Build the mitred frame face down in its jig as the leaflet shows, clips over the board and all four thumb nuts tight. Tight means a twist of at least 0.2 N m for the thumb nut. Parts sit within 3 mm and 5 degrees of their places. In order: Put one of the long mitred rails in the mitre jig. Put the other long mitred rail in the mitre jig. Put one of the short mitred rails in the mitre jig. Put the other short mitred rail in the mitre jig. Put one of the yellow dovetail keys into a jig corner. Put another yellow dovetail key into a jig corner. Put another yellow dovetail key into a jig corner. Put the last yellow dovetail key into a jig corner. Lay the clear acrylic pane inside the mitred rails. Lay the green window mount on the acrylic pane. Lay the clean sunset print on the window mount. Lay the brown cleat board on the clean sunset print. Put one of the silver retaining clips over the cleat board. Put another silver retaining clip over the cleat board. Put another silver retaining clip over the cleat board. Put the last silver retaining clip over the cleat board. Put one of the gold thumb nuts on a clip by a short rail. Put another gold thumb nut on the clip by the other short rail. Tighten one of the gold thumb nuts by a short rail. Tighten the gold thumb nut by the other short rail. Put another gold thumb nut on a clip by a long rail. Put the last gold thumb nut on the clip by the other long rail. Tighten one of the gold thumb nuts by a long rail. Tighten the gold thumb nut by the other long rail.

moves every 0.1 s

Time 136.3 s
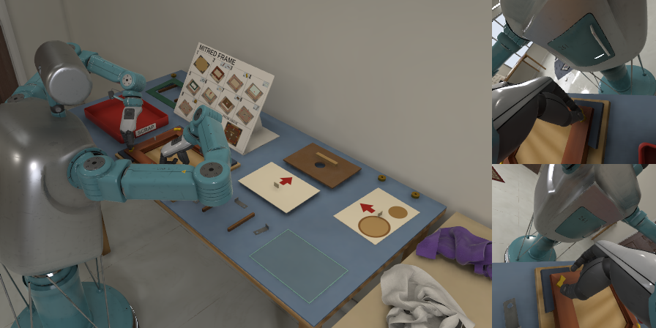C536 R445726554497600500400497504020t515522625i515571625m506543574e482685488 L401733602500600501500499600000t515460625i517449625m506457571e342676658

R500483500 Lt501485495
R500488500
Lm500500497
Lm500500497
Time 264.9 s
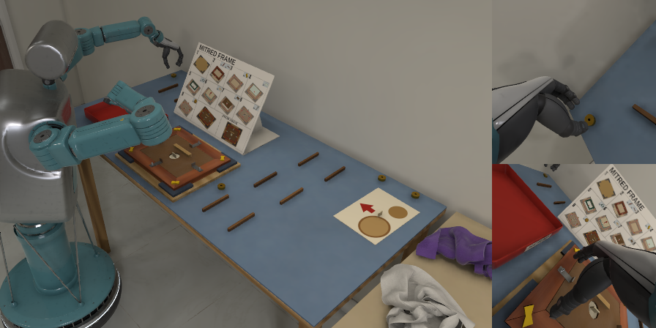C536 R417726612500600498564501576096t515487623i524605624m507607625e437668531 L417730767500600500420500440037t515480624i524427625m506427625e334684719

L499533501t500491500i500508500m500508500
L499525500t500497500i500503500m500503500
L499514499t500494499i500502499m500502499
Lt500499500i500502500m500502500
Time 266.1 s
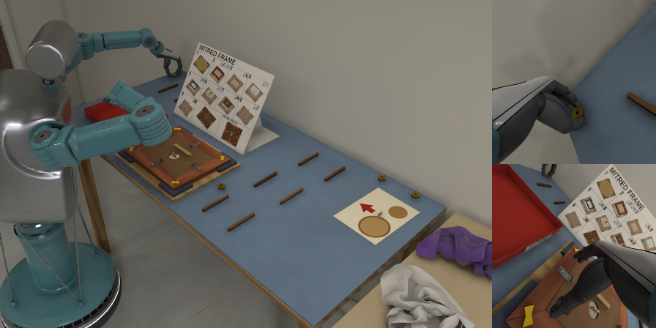C536 R417726613500600498565502576096t515487623i524605624m507607625e437668531 L416741767500600500420500439018t515470624i524436625m506437625e333688719

Lt502485496
Li499509498m499507497
Lt501486496
hold
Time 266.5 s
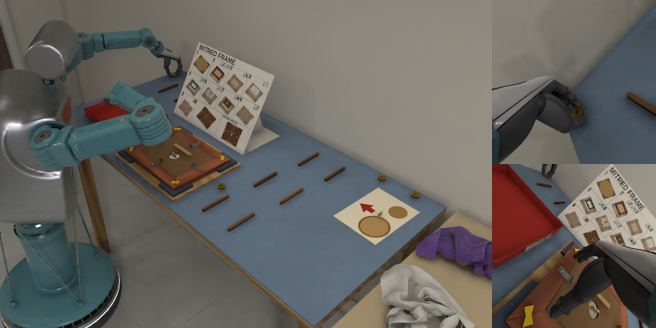C536 R417726613500600498565502576096t515487623i524605624m507607625e437668531 L416741767500600500420500439017t515469624i524437626m506437625e333688719

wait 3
L501500500
hold
hold
L500500499
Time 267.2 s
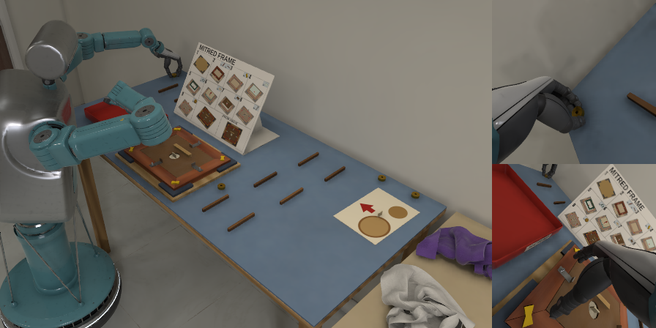C536 R417726613500600498564502576096t515487623i524605624m507607625e437668531 L417741767500600500420500439017t515469624i524437626m506437625e333688719

hold
hold
hold
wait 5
R512500488500504500500t500511501i500490501m500494500 L500496500
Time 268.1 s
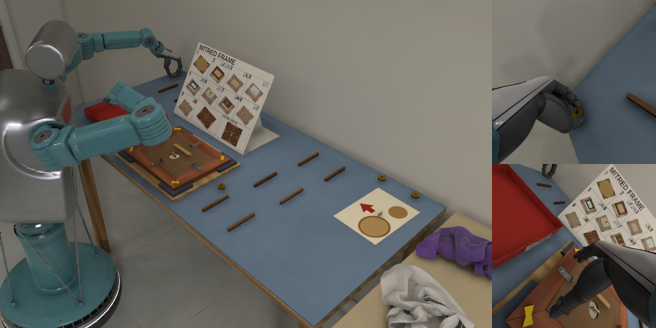C536 R417726612500600498565502576096t515488623i524605624m507607625e437668531 L416741767500600500420500439017t515469624i525437626m506437625e333688719

R526500475500509500500t500516501i500485501m500488500 L500488500
R538500464500513500500t499516501i500486501m500487500 L500473497e498488500
R543500459500516500500t499513500i500488500m500487500 L500462490
R546500456500517500500t500513500i500488500m500488500e489506451 L501467471500495500500
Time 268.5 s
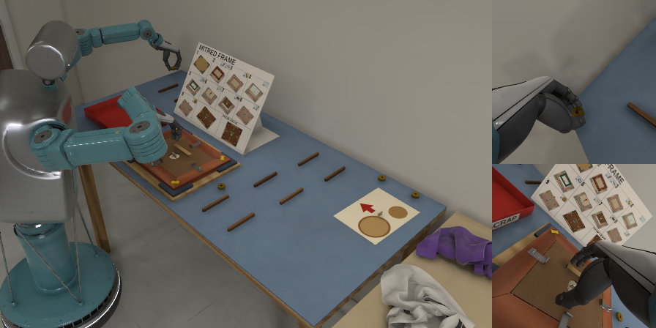C536 R433726597499600498579502562067t515507624i524587625m507591625e436671515 L417730764501600500421501439017t515469624i525437626m506437625e332684719

R547500455500517500500t500513500i500488500m500488500e486506453 L502481452500489500500
R547499455500517499500t500512500i500489500m500488500 L503492442500487500500
R546500455500517499500t500503500i500495500m500488500 L503498439499487500500
R546500456500516500500t500502500i500496500m500495500 L503500438499487501500
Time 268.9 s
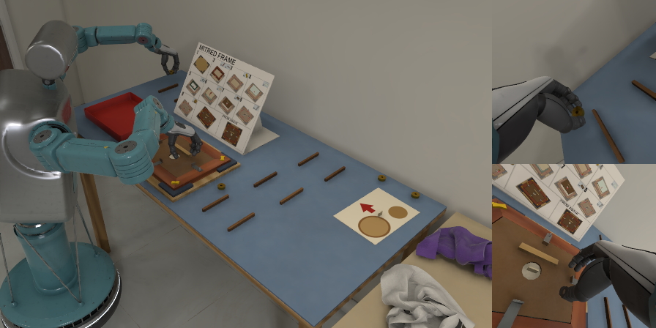C536 R453726578499600499591501541043t515518624i524575625m507576625e430675497 L418726740501600500433501426016t515469624i525437626m505437625e327682719

R547500456500516500500t500502500m500496500 L503500437499487501500i498509497m501507498
R547500455500517499500i500498500m500498500e486505478 L504500437500488500500e521491496
R546500455500517499500i500498500m500497500 L503501437499488500500e526488494
R546499456500517499500i500499500m500499500 L503501437499488501500
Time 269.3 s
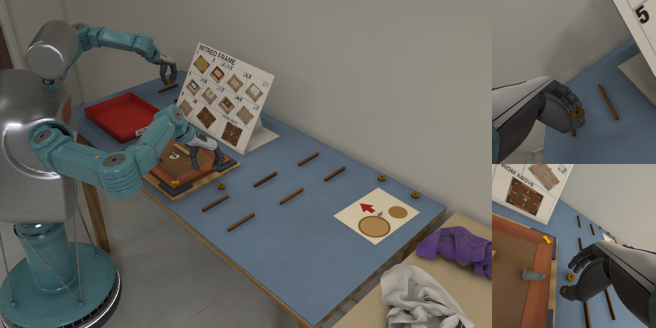C536 R472726560499600500598501518038t515520624i524573625m507573625e424678487 L419726714501600500448501415017t515469624i524437626m507437625e334678718

R547500456500517499500t500503500i500498500m500499500 L503501437499487501500
R547500456500517499500t500501500i500501500m500501500 L504501438500487501500
R546499456500516499500i500501500e499500499 L503500440499488501500e545489480
R546500455499516499500 L502501449499490501500e539491480
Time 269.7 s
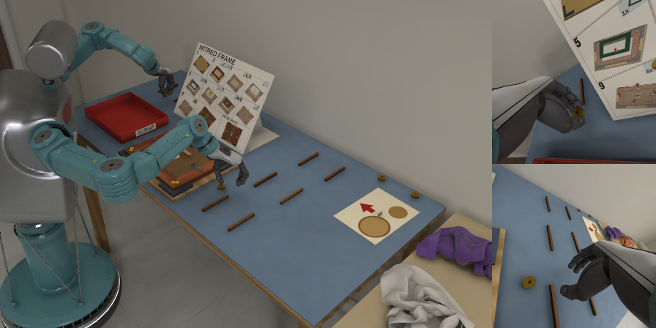C536 R492726541499600500600501494037t515521624i524573625m507573625e422680484 L420726689501600500463500407017t515469624i524437626m507437625e351675712

R547500456499517499500 L502500462500493501500e529488482
R547500457500517499500 L501501480500496501500
R546500457500517499500m500499500 L501500493
R545499457500516499500
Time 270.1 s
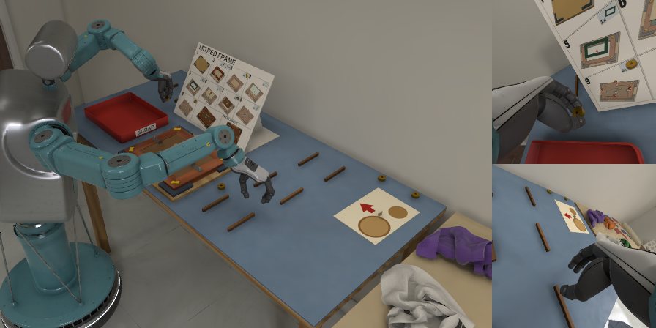C536 R511726523499600500596501470037t515521624i524573625m507573625e426680488 L421726681500600500468501405017t515469624i524437626m507437625e359672707

R544499460500515499500 L500499500499500500500
R535500468500512499500
R525500478499509499500 L500500501
R513500490
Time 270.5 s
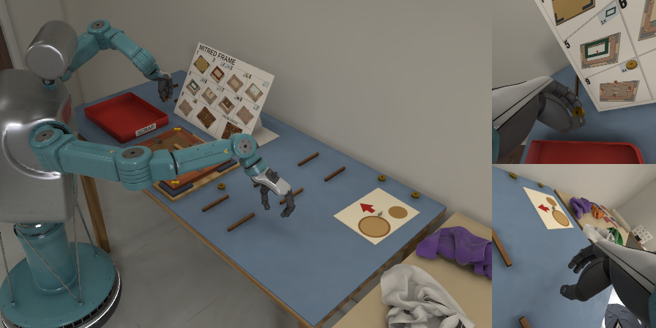C536 R524726510499600500590501455037t515521624i524573625m507573625e432681498 L421726681500600500468500405017t515469624i524437626m507437625e359672707

R505500498
Lt503486496
R500499501500500499500
R500500501
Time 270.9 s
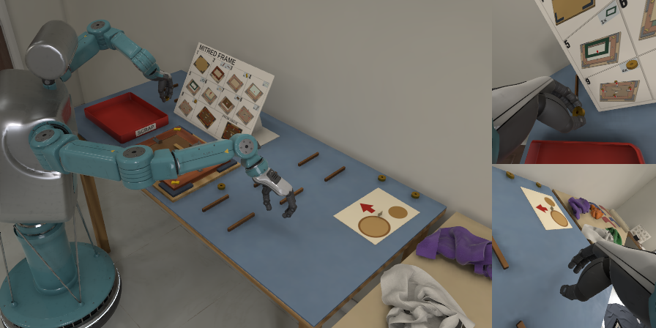C536 R524726510500600500589500455037t515521624i524573625m507573625e432681499 L421726682500600500468500405017t516469624i524437626m507438625e359672707

hold
Lt501488496i498508497m500505498 B500498501
Lt500490497i498507497m500503498 B500493504
B500486509
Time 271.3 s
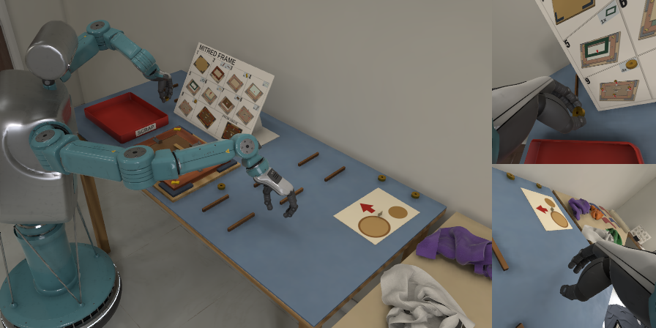C536 R526726510500600500590500456037t515521624i524573625m507573625e433681498 L420726681500600500469500405017t516470624i524437625m507438625e359672706

Li498506498 B500479515
B501472519
B501466524
B501459528
